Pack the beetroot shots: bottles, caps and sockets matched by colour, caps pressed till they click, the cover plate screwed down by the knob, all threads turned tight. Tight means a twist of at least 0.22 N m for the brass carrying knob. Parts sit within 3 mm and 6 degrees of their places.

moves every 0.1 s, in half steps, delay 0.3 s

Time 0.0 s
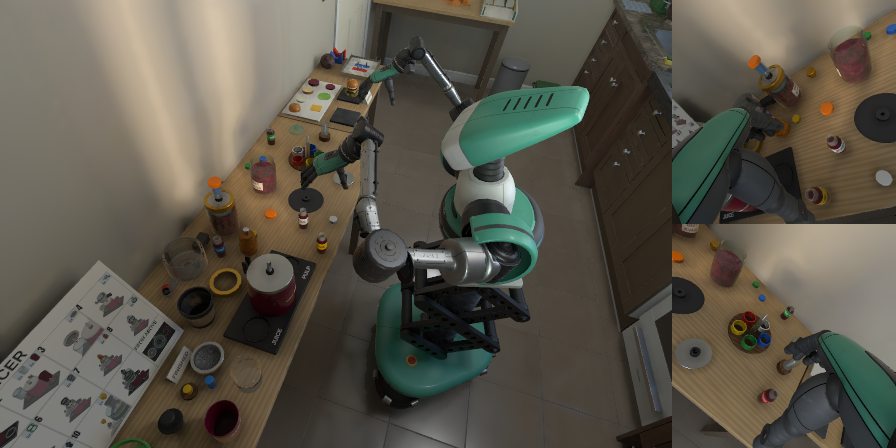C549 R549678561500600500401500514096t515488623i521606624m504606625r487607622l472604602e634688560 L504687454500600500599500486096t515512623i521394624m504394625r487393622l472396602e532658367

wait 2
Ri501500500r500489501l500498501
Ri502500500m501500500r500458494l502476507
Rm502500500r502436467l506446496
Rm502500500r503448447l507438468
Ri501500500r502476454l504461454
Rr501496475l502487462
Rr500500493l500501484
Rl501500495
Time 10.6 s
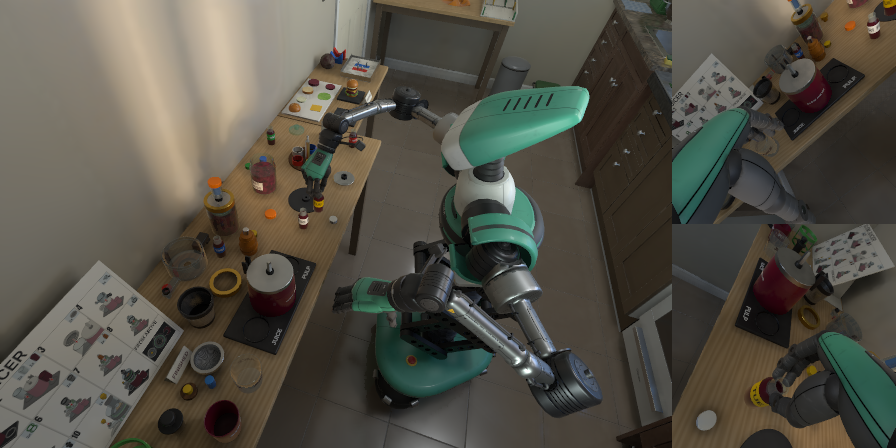C549 R498708472500600500445500416014t515533624i523562625m506561624r490541557l479540552e571672546 L528680347500600500589500454096t515512623i521394624m504394625r487393622l472396602e616673308

R489510610501510498500
R487510609502512501500
R487510609502512501500
R489510612500510500500e525498512
R489512612501510498500
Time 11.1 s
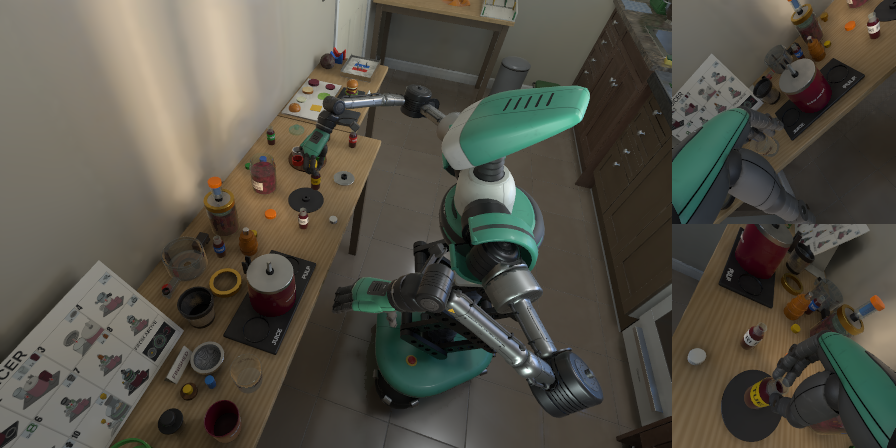C549 R495710501500600499438500422014t515533624i523562625m506561624r490542556l478541551e583674554 L528680347500600500589500454096t515512623i521394624m504394625r487393622l472396602e616673308

R487512611502510501500
R488512608502510501500
R490514598500510500500
R491514585500508500500
R491516563502506501500
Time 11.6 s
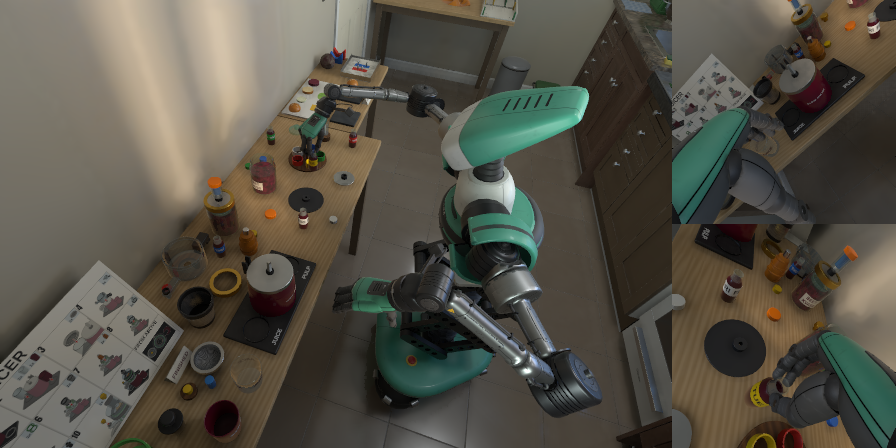C549 R492713530500600500431499428014t515533624i523562625m506561624r490542556l478541551e589675557 L528680347500600500589500454096t515512623i521394624m504394625r487393622l472396602e616673308

R494520541
R499514519
hold
R502498501500502500500
hold
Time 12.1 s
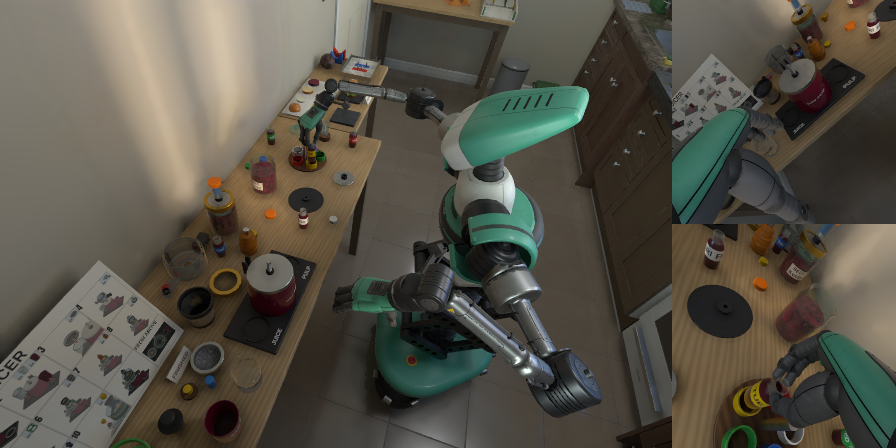C549 R490718547500600500427500432014t515533624i523562625m506561624r490542556l478541551e588677557 L528680347500600500589500454096t515512623i521394624m504394625r487393622l472396602e616673308

hold
R501504498
R499510497
R501518498
R501522498e502498501
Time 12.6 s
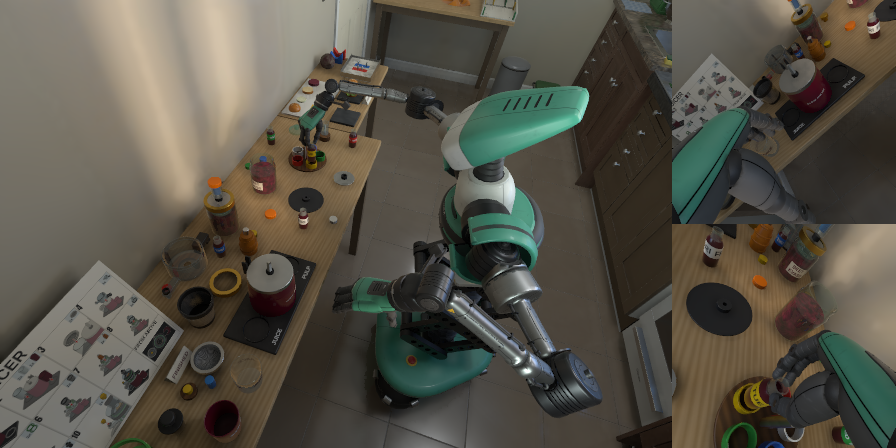C549 R490718547500600500426500432014t515533624i523562625m506561624r490542556l478541551e588677557 L528680347500600500589500454096t515512623i521394624m504394625r487393622l472396602e616673308

R501522498
R500520500
R500520500
R500512500
R500504500
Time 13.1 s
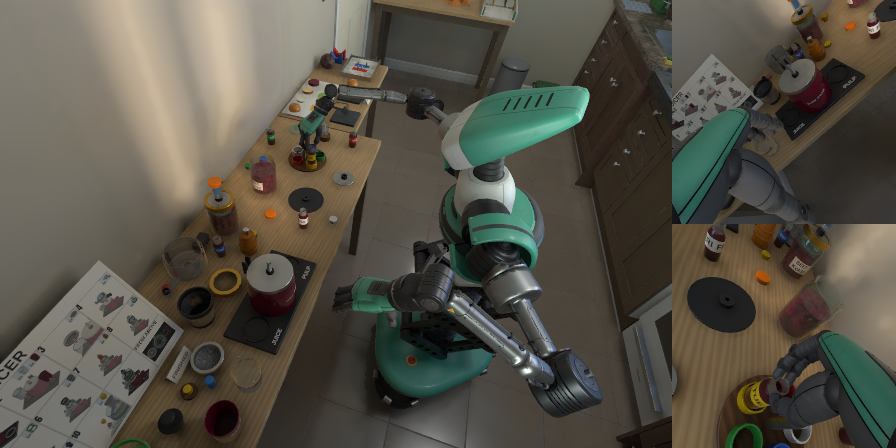C549 R490723547500600500426500432014t515533624i523562625m506561624r490542556l478541551e588677557 L528680347500600500589500454096t515512623i521394624m504394625r487393622l472396602e616673308

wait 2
Rt501508498i500496499m500497499
Rt500501500i500499500m500499500
Rt500499500i500501500m500501500
Rt500498500i499502500m500502500
Rt500498500i500502500m500503500
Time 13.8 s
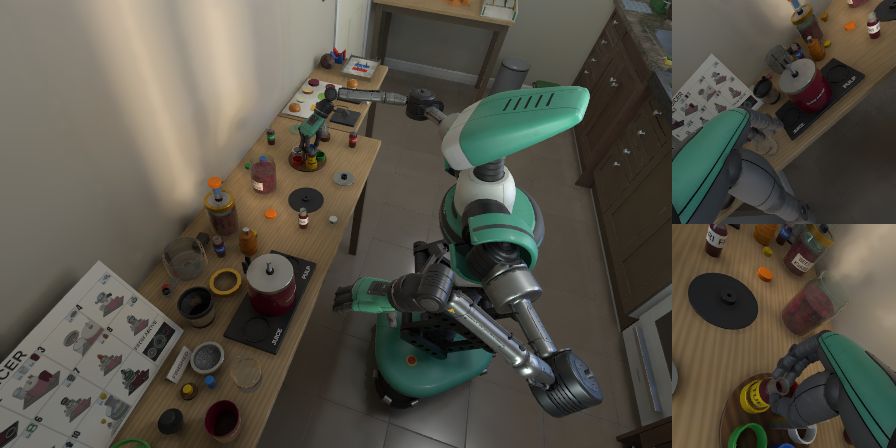C549 R490726547500600500426500432014t515533624i524562625m506562624r490542556l478541551e588678557 L528680347500600500589500454096t515512623i521394624m504394625r487393622l472396602e616673308

Rt500498500i500503500m500503500
Rt500494500i500506500m500506500r500500503l500500502
R501500498t500494500r500499504l500499503
Rm500504501r500498507l501498506
Rl500499503
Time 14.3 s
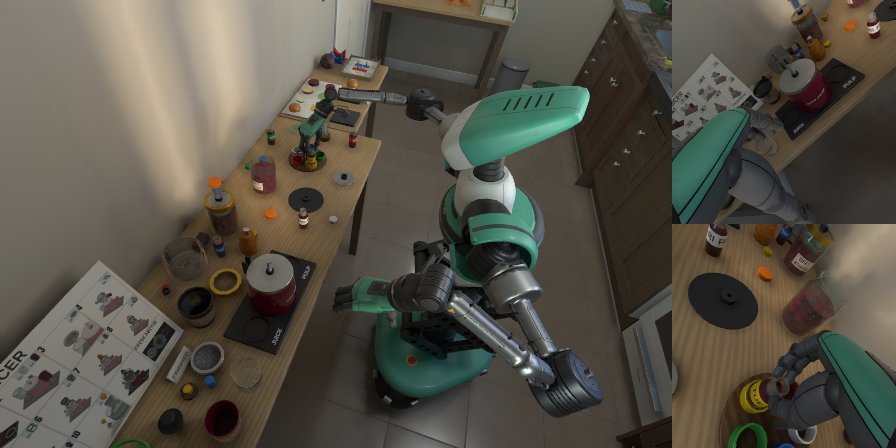C549 R490726547500600500426500432021t515529624i524565625m506565624r490542556l478541551e588678557 L528680347500600500589500454096t515512623i521394624m504394625r487393622l472396602e616673308

R500490500r500500504
R499472502t500499500r500500502l500500502
R508458508500502500500t500495500i500504500m500504500r500500502
R522454520500504500500r500500502
R541458536500508500500r500500502l500500502
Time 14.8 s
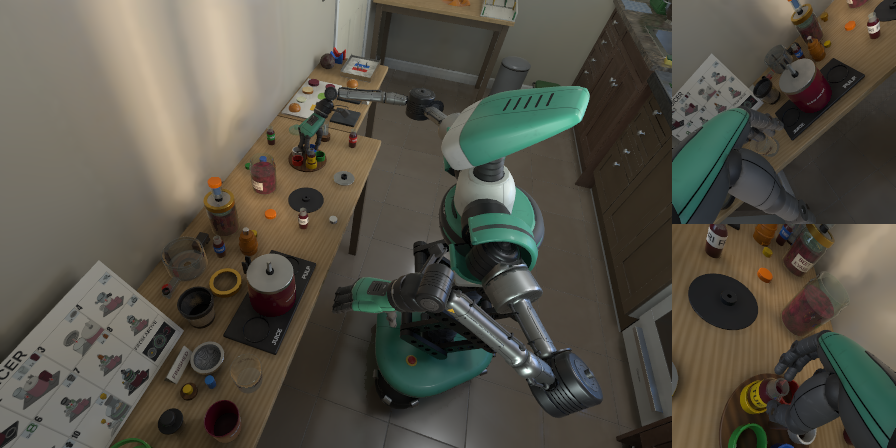C549 R490725547500600500426500432031t515524624i523570625m506570625r490541563l478540555e588678557 L528680347500600500589500454096t515512623i521394624m504394625r487393622l472396602e616673308

R559468552500514500500
R571478564500516500500
R578490569500518500500l501500501
R578496569501518498500
R578502569501518498500
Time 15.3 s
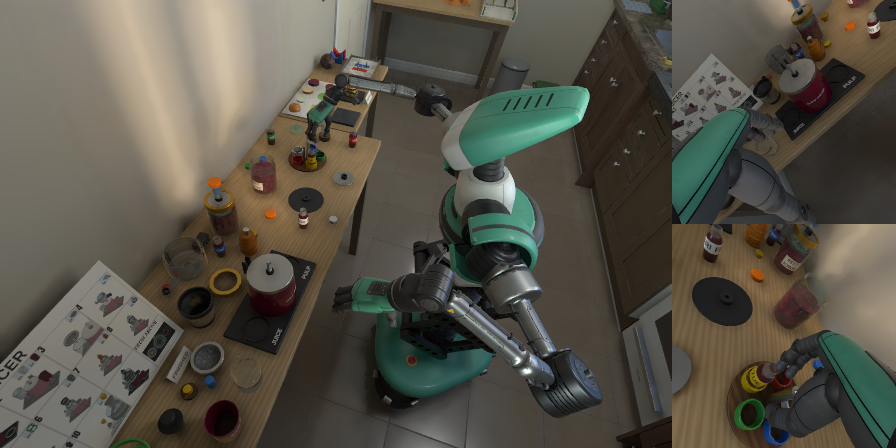C549 R499715555499600500421499438040t514519624i523574625m506574625r490541566l478540559e596675560 L528680347500600500589500454096t515512623i521394624m504394625r487393622l472396602e616673308

R576508568498518499500
R576514568498518499500
R571518564500516500500
R563518556500514500500
R550518542501510498500
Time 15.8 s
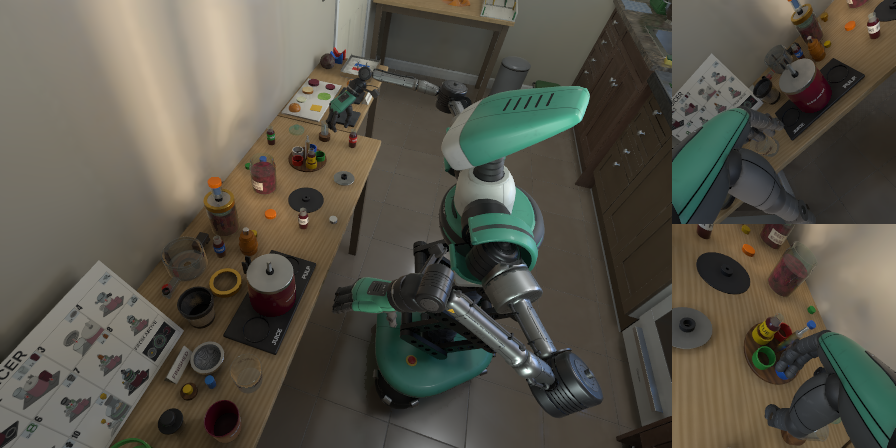C549 R519715573500600500412499452040t514519624i523574625m506574625r490540566l479540559e617673563 L528680347500600500589500454096t515512623i521394624m504394625r487393622l472396602e616673308

R535520532501508498500
R520518519
R510510508500502500500
hold
hold
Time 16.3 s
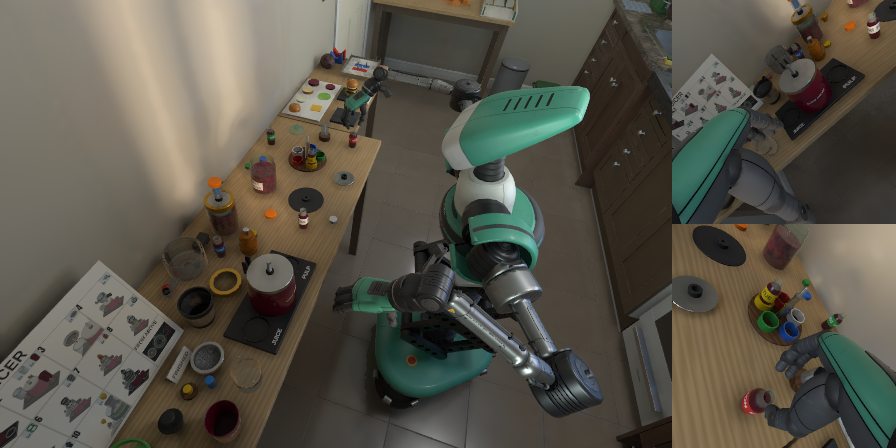C549 R533721585500600500408500461040t514519624i523574625m506574625r490540566l479540559e629671562 L528680347500600500589500454096t515512623i521394624m504394625r487393622l472396602e616673308

R500498500
hold
R500500500
R497508501
R497518501t501503500i500498500m500497500
R499524502t501502500i500499500m500499500
R500524500t501508499i500497500m500496499r500500498l500500499
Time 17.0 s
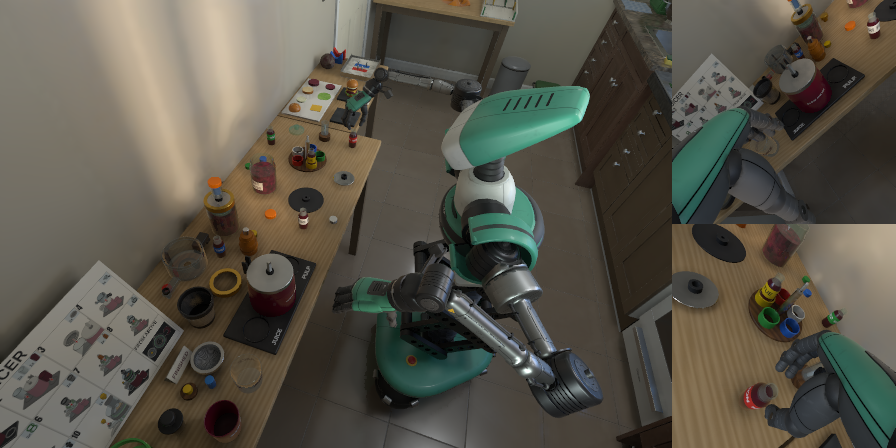C549 R533721586500600500408500461040t514519624i523574625m506574625r490540566l479540559e629671562 L528680347500600500589500454096t515512623i521394624m504394625r487393622l472396602e616673308

R500522500t500503500i500497500m500497500r500499500l500499500
R500518500t500505499m500497499r500500499
R500510500t500499500m500499500r500500501
Rt500503500i500498500m500498500
Rt500508499i500496499m500496499r500500498l500501498
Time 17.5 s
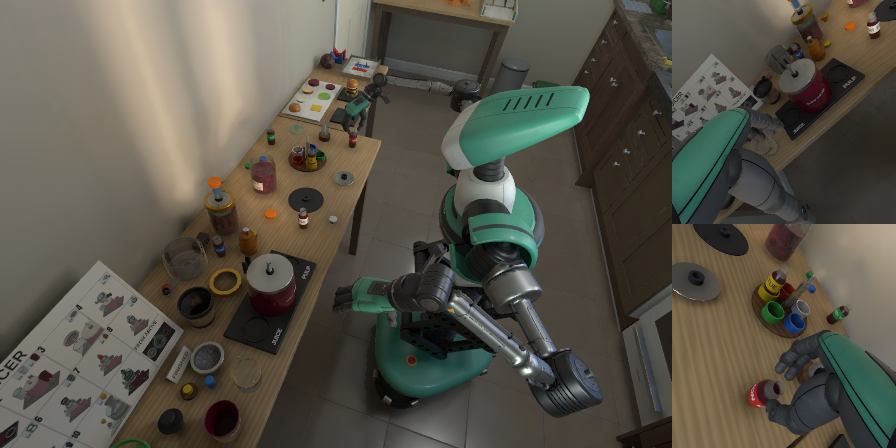C549 R533727586500600500408500461031t515525624i523571625m506570625r490540566l479539559e629671562 L528680347500600500589500454096t515512623i521394624m504394625r487393622l472396602e616673308

Rt500499500i500499500m500499500r499500500l500501500
Rt500504499i500497499m500497499r500500499l500500499
Rt500500501i500497501m500497501r500500501l500500501
Rt500508501i500491501m500491501
Rt500506501m500494501r500500501
Rt500506499i500497499m500497499r500500499
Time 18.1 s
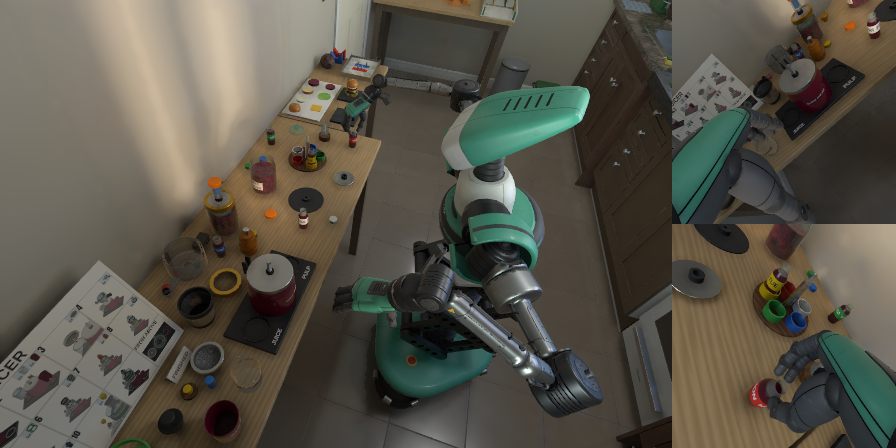C549 R533728586500600500408500461025t515528623i523568625m506567624r490540565l478539559e628671562 L528680347500600500589500454096t515512623i521394624m504394625r487393622l472396602e616673308

Rt501512496i499496497m500496497r500500497l501500497
Rt501517494i499495497m500494496
R500496500t501515495i499494498r500500497
R500482500t501515495i499491498m499491497r500500497l501501498
R499464497l501501498
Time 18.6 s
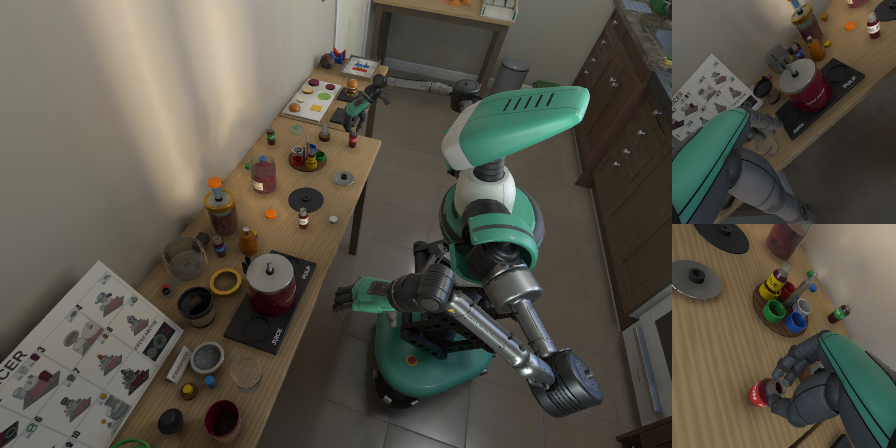C549 R533728586500600500408500461015t515532624i524563625m506562625r490540565l478539559e628671562 L528680347500600500589500454096t515512623i521394624m504394625r487393622l472396602e616673308

R495450487r500500497l500500498
R491446470500502500500r500500497l500500498e508504501
R479454446500504500500
R468462426500506500500r500501498l500501498
R459464416500506500500
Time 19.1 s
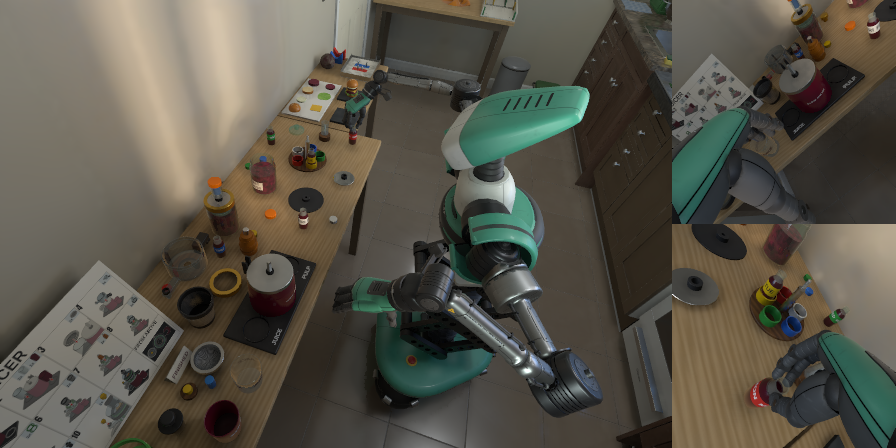C549 R532722585500600500408500461014t515533624i524562625m506561625r490540560l479540555e629671562 L528680347500600500589500454096t515512623i521394624m504394625r487393622l472396602e616673308

R450462417500506500500
R441460422500506500500r500501499l500501499
R434460430498506499500
R426460439499506502500
R418460447499508502500i498492497r499501499l500500499
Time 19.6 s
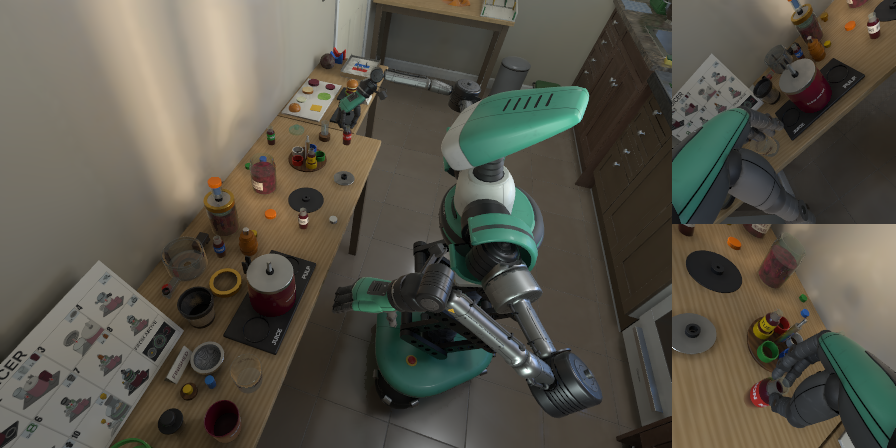C549 R524711567500600500406500466013t515533624i524562625m506561625r490541558l479541552e627671562 L528680347500600500589500454096t515512623i521394624m504394625r487393622l472396602e616673308

R411460459500508500500
R406464470500506500500e402496486
R402474481502506501500
R402490492501506503500
R418528499501506503500
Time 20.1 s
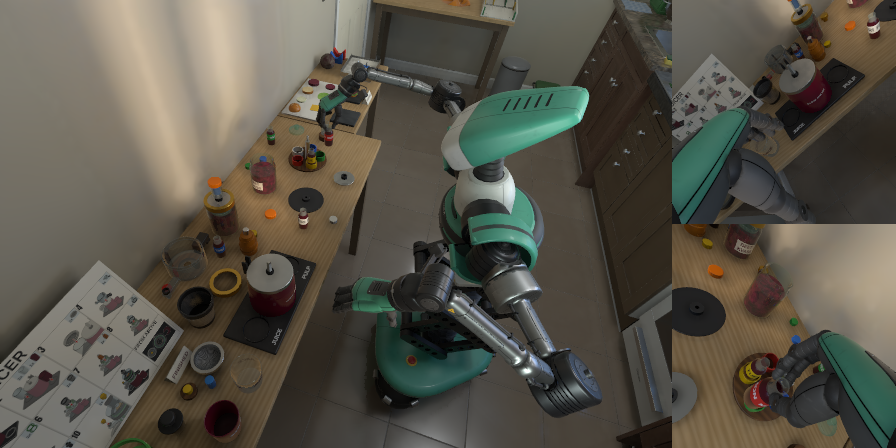C549 R501700551500600499404500473014t515533624i524562625m506561625r490542556l478542551e602673561 L528680347500600500589500454096t515512623i521394624m504394625r487393622l472396602e616673308

R438564505
R454578507502504501500
R465572507
R476558505
R487544505
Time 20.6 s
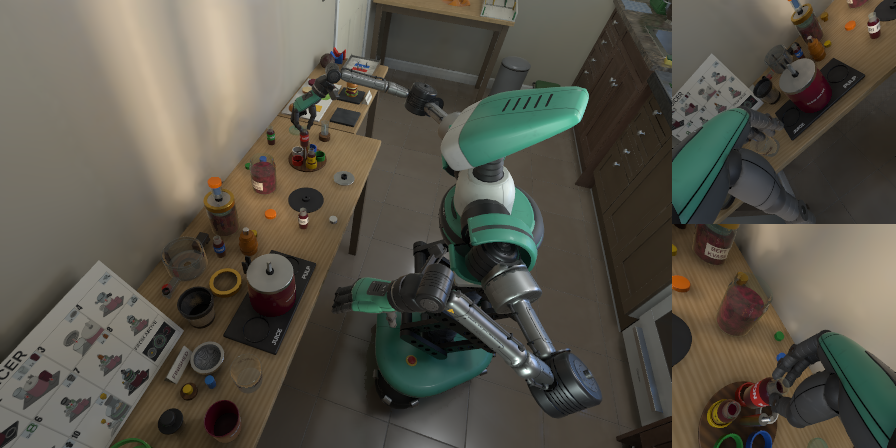C549 R482704550500600500403500477014t515533624i524562625m506561625r490542556l478542551e586674556 L528680347500600500589500454096t515512623i521394624m504394625r487393622l472396602e616673308

R495524502
hold
hold
hold
hold
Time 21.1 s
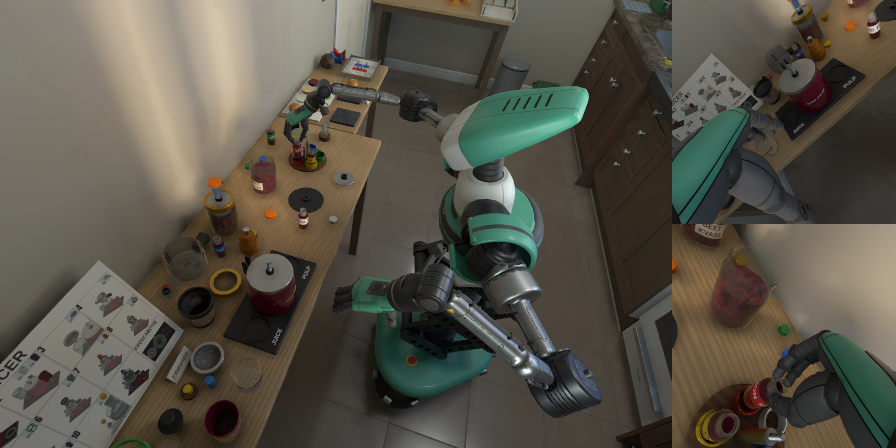C549 R475718551500600500403500478014t515533624i524562625m506561625r490542556l478542551e582678553 L528680347500600500589500454096t515512623i521394624m504394625r487393622l472396602e616673308

R501504503
R503512503
R503520503
R502522501
R500522500
R501522498
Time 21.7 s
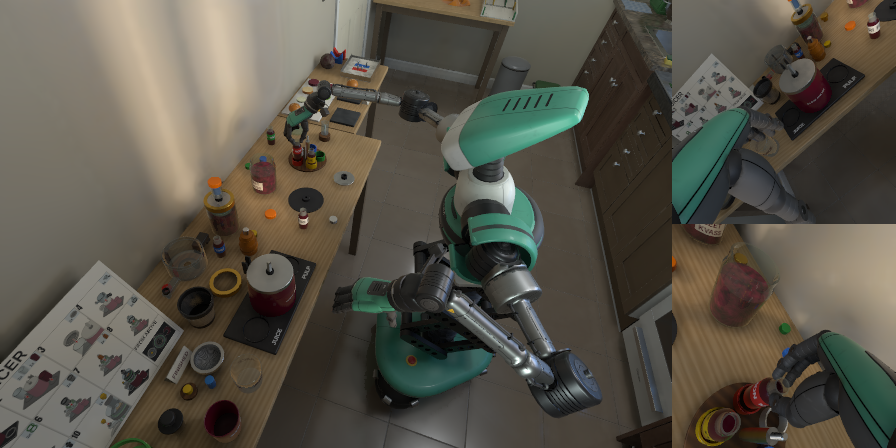C549 R476719551500600500403500478014t515533624i524562625m506561625r490542556l478542551e582679554 L528680347500600500589500454096t515512623i521394624m504394625r487393622l472396602e616673308

R501518498
R500512500
R500506500
hold
hold
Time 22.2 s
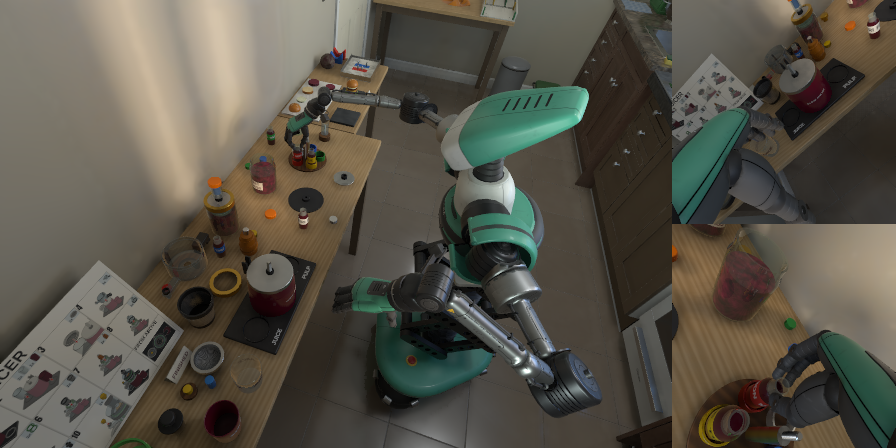C549 R476725551500600500403500478014t515533624i524562625m506561625r490542556l478542551e583681554 L528680347500600500589500454096t515512623i521394624m504394625r487393622l472396602e616673308

hold
Rt500508498i499496499m500496498
Rt500501500i500500501m500499500
Rt500499500i500501500m500501500
Rt500499500i500502500m500502500
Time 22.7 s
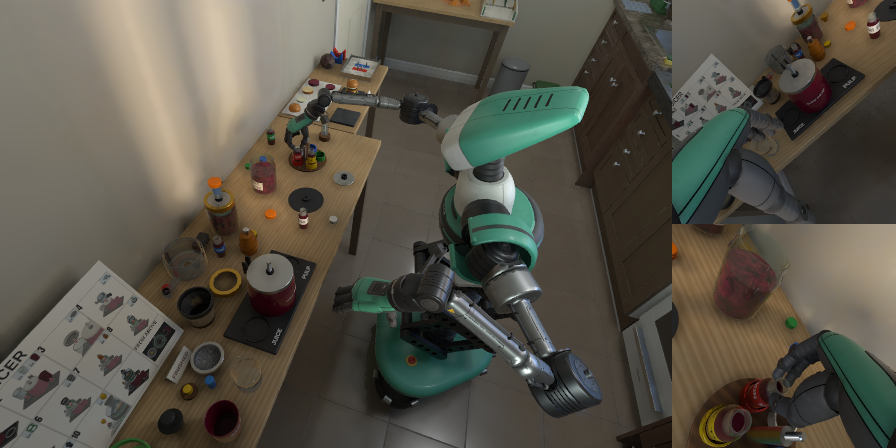C549 R476726551500600500403500478014t515533624i524562625m506561625r490542556l478542551e582681554 L528680347500600500589500454096t515512623i521394624m504394625r487393622l472396602e616673308

Rt500498499i500502499m500503499
Rt500498500i500503500m500503500
Rt500493500i500506500m500507500r500500503l500499503
Rr500499504
Rr501497505l501498506
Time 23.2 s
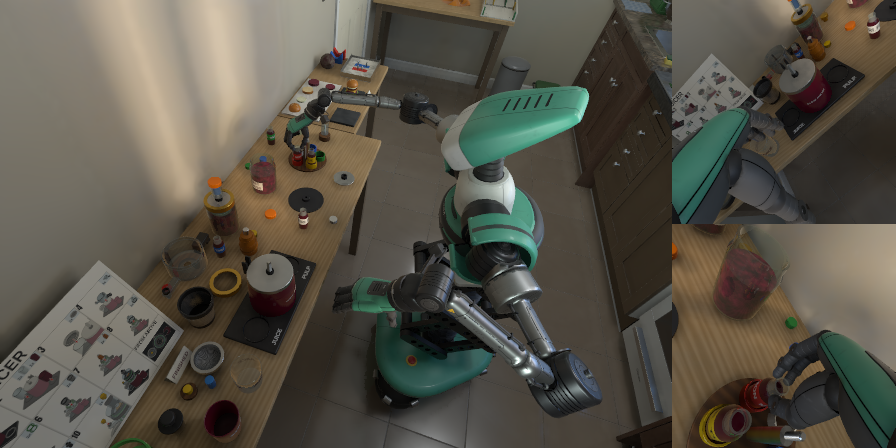C549 R476726551500600500403500478019t515530624i524564625m506564625r490542556l478542551e582681554 L528680347500600500589500454096t515512623i521394624m504394625r487393622l472396602e616673308

Rr500499505l501499504
R500490500m501500500r500499504l500500503
R500470500r500501503l500500502e502484501
R510450496t500495500i500505500m500505500r500500502
R527440487m500505500r500500502
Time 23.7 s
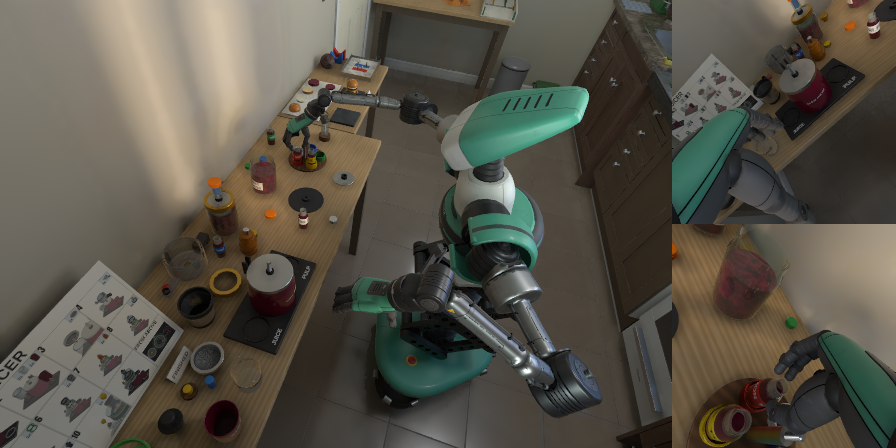C549 R476726551500600500403500478031t515524624i524570625m506570625r490540562l478540557e582681554 L528680347500600500589500454096t515512623i521394624m504394625r487393622l472396602e616673308

R544436477l501500501
R562430469t500498500
R574430461
R580430457l500499501
R583434456
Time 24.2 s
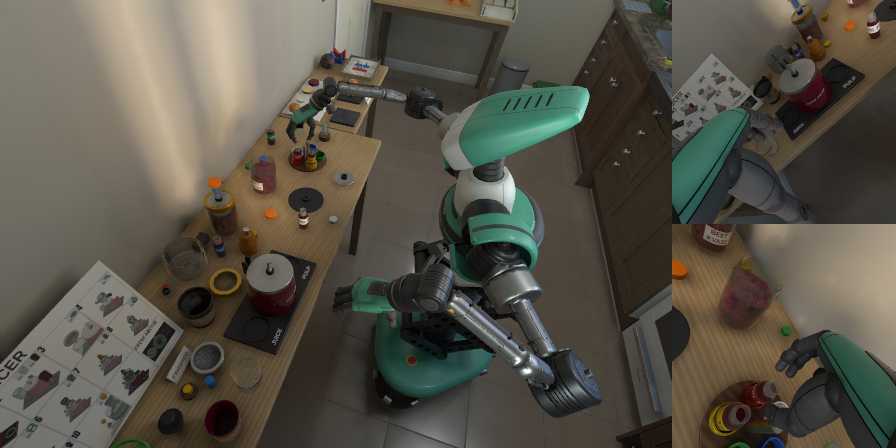C549 R482712548499600500402499478041t515519624i524575625m506575625r490540565l479540558e587677556 L528680347500600500589500454096t515512623i521394624m504394625r487393622l472396602e616673308

R585436457
R585440455
R588442454
R591446453497500497500
R591450453
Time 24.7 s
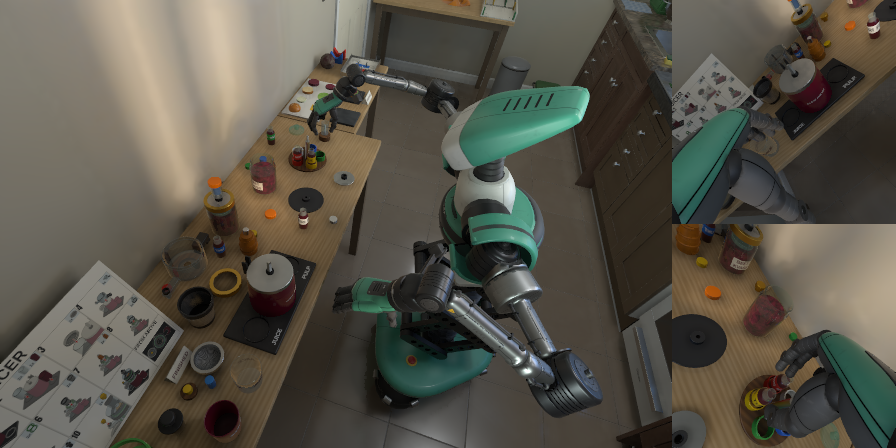C549 R503695537499600501402499478041t515519624i524575625m506575625r490540566l479539560e604672562 L528680347500600500589500454096t515512623i521394624m504394625r487393622l472396602e616673308

R588456454
R580464457
R568474465
R552480474
R533488483
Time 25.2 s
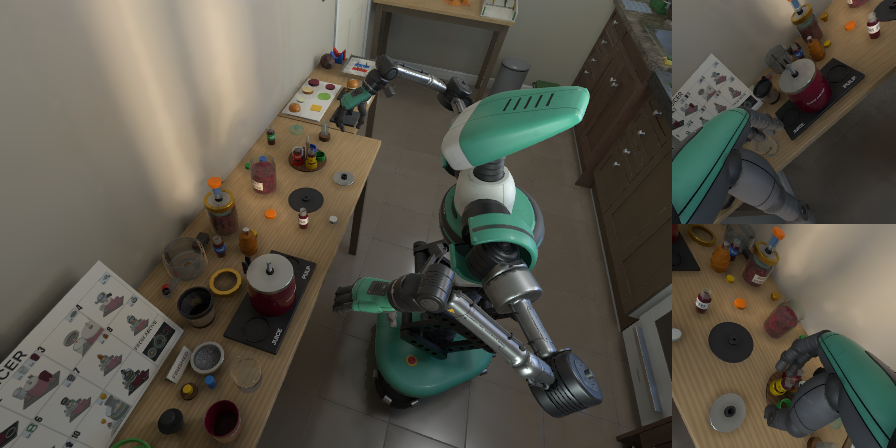C549 R526683525499600500402499478041t515519624i524575625m506575625r490540566l479539560e618670563 L528680347500600500589500454096t515512623i521394624m504394625r487393622l472396602e616673308

R514494493
hold
R500500500
hold
B501501500
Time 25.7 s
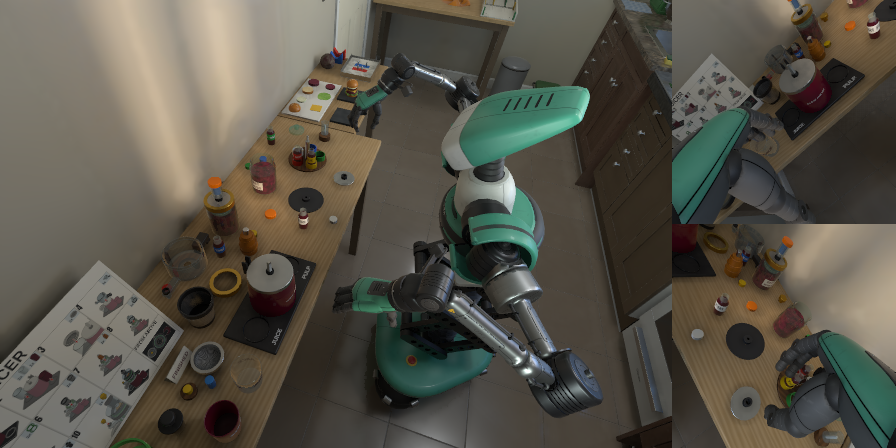C549 R536679520500600500402500478041t515519624i524575625m506575625r490540566l479539560e625669562 L528680347500600500589500454096t515512623i521394624m504394625r487393622l472396602e616673308

B505503501
B511506502
B518510503
B523513503
B528516504
